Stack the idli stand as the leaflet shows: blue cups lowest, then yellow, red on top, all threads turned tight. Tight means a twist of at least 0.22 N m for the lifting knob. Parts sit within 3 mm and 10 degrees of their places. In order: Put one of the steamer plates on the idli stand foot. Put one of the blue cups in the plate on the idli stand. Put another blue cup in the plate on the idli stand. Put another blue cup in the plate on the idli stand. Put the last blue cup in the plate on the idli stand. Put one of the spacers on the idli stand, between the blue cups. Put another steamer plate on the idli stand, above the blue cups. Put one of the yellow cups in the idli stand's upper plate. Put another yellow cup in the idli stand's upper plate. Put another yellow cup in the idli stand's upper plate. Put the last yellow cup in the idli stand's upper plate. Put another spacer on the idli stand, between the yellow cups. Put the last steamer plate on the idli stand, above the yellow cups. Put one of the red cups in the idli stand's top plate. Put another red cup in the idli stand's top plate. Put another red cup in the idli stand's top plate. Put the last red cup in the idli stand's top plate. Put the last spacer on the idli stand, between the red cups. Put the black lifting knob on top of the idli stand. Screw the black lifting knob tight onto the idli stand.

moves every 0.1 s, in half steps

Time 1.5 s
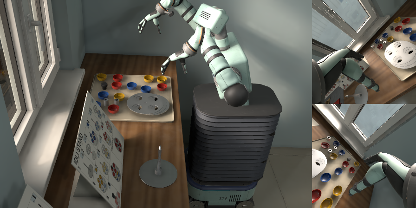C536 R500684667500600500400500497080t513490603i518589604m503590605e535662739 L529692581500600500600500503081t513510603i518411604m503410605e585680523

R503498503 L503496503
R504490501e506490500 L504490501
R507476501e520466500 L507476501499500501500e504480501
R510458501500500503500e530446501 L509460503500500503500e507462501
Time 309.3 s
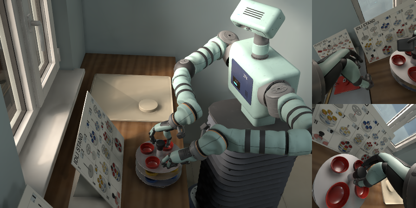C536 R515726502500600500408500539041t513512604i518566605m504566605e539681569 L525711458489594533596502528027t513487591i513434592m506463563e625658438

R501496504500452500500e466500537
R503496506500410500500
R504496507500390500500
R503496506500386500500
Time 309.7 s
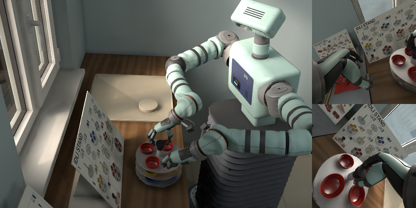C536 R515726503500600500401500483041t513512604i518566605m504566605e528684582 L525711458489594533596502528027t513487591i513434592m506463563e625658438

R501498504500384500500
R503498503499384499500
R503496503499384499500
R500496503499384499500
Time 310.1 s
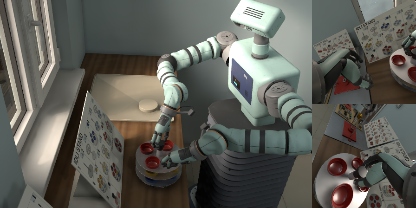C536 R515726503500600501450501414041t513512604i518566605m504566605e522691596 L525711458489594533596502528027t513487591i513434592m506463563e625658438

R499496504499384499500
R499496504499386499500
R500496503499386499500
R501496501497392497500t499504500i500498500m500497500
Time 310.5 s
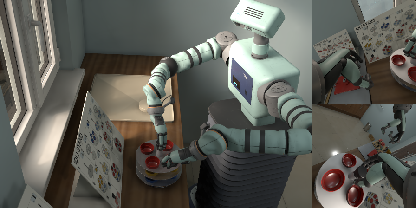C536 R515726503499600501534502406041t513512604i518566605m504566605e524693593 L525711458489594533596502528027t513487591i513434592m506463563e625658438

R503496500497428497500t499506500i500495500m500495500
R503496503499470501500
R503496506499492501500t500505500i500496500m500495500
Ri500499500m500499500
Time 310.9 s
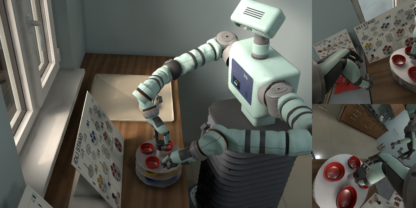C536 R515726503500600500563500422032t512517605i518562605m504562605e527691586 L525711458489594533596502528027t513487591i513434592m506463563e625658438

Rt502516496i500490498m500495498
R501496501501508501500t503528490i500481495m500490497
R501496501501544501500t504534485i499477492m500487495
R503498503500578500500t503530488i499480494m500489497
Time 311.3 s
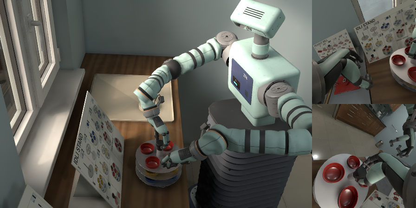C536 R515726503499600500551501414027t513520604i518560605m503560605e525692589 L525711458489594533596502528027t513487591i513434592m506463563e625658438

R503498503499574499500t503533486i498477492m500487496
R500498503499556499500t504534485i499476492
R500500503500548500500m501486495
R500500503500546500500
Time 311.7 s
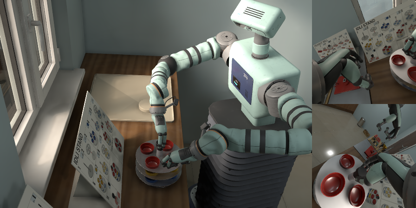C536 R515726503500600500506500400027t512521604i517560605m502560605e522693598 L525710458489594533596502528027t513487591i513434592m506463563e625658438

R500500503500544500500
R500502503500544500500
R500502503500546500500
R500502503500546500500
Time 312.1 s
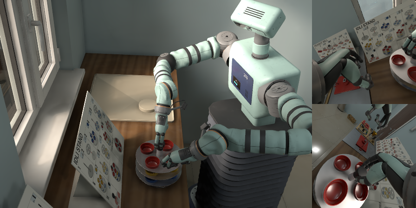C536 R515726503500600500472500404027t512520604i517560605m503560605e521691599 L525711458489594533596502528027t513487591i513434592m506463563e625658438

R500502503501546501500
R499502504501546501500
R499502504500546500500
R499502504500546500500
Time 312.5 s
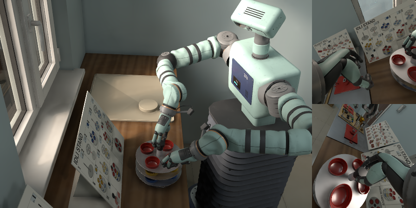C536 R515726502500600499441499419027t512520604i517560605m503560605e521688596 L525711458489594533596502528027t513487591i513434592m506463563e625658438

R499502504501548499500
R499502504503548500500
R499502504501546501500
R497500506501546501500
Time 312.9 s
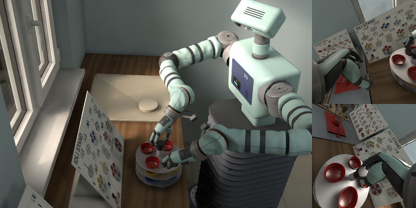C536 R515726502500600499417499444027t510520604i518559605m503561605e523686591 L525711458489594533596502528027t513487591i513434592m506463563e625658438

R497502506503548500500
R499502507503548500500
R499500507501548501500
R499500507501548501500t511534486i499478492
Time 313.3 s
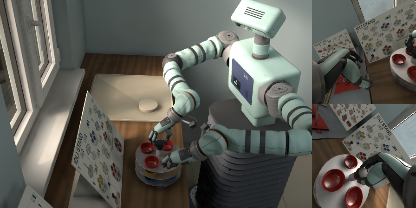C536 R515726502500600499403500476027t506520604i518559605m504561605e527683583 L525711458489594533596502528027t513487591i513434592m506463563e625658438

R500500506501548499500
R501500507501544499500
R503500506501528501500t515533486i498480493
R503500506
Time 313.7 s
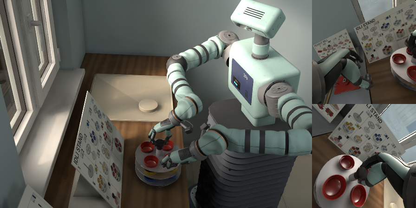C536 R515726502499600499400499504026t504520603i519558605m504561605e531681577 L525711458489594533596502528027t513487591i513434592m506463563e625658438

hold
R503500506501502499500t518533486i498481493
hold
hold
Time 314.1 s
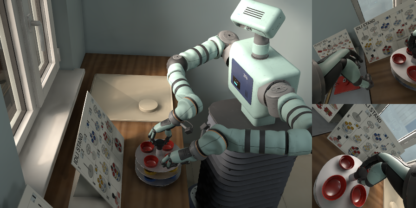C536 R515726502499600499400499504027t506520604i519558605m504561605e531681577 L525711458489594533596502528027t513487591i513434592m506463563e625658438

Rt510518496i499490497m500493498
R504498504t499500500i500499500m500500501
Rt499499500i500501500m500501500
Rt499498500i499501500m500501500
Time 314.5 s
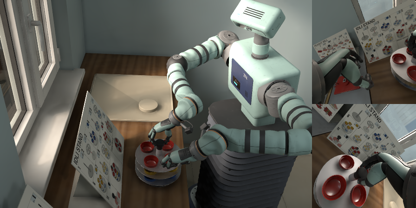C536 R515726502499600499400499505030t504519604i519559605m504563606e531681577 L525711458489594533596502528027t513487591i513434592m506463563e625658438

Rt501498500i499502500m500502500
R501494504t501498500i500502500m500502500
R501478504t503491500i499509500m500508499
R503460506t505496500i499506500m499504499
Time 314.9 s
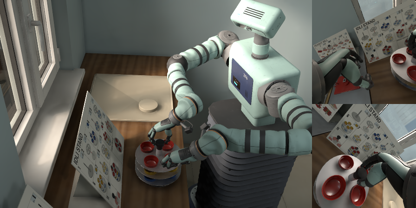C536 R515725502500600500400500505036t505516604i519563605m504566606e531680577 L525711458489594533596502528027t513487591i513434592m506463563e625658438

R506456511500498500500t506492501i499509500m499508500
R511462520500492500500t505490500i499510500m499510500
R519480532501480499500t503485500i500515500m500515500
R523498545501470499500t502486500m500513500
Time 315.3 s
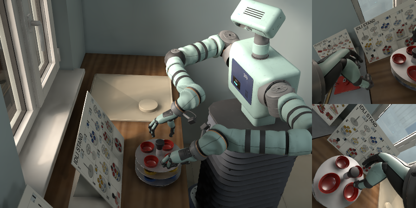C536 R517718506499600500400499498059t511505604i518576605m503578605e528676581 L525711458489594533596502528027t513487591i513434592m506463563e625658438

R529516559501464499500m500506500
R535528568501464499500i500502500m500501500
R536534569500464497500
R536534566501464499500m500499500
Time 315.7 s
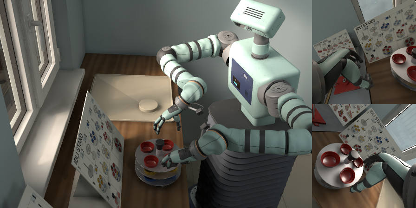C536 R523723520500600499404500471075t512495604i518583605m503584605e520682597 L525711458489594533596502528027t513487591i513434592m506463563e625658438

R535536565501464499500
R533536563501464499500
R535536565501466499500
R535538568501468499500
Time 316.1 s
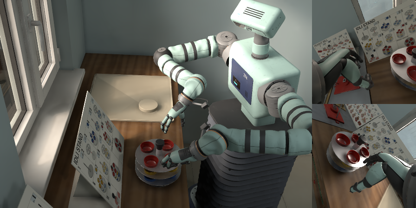C536 R530731533500600500415500447075t512495604i518583605m503584605e517692614 L525711458489594533596502528027t513487591i513434592m506463563e625658438

R537540570501468499500
R537540570501468499500
R529530556501468499500
R520518537501468499500
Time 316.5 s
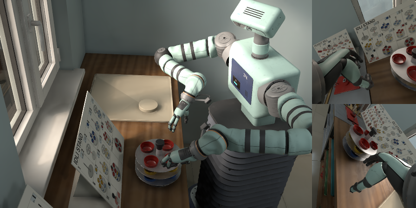C536 R537740548500600500431500427075t512495604i518583605m503584605e519700631 L525710458489594533596502528027t513487591i513434592m506463563e625658438

R510508518500480500500
hold
hold
hold
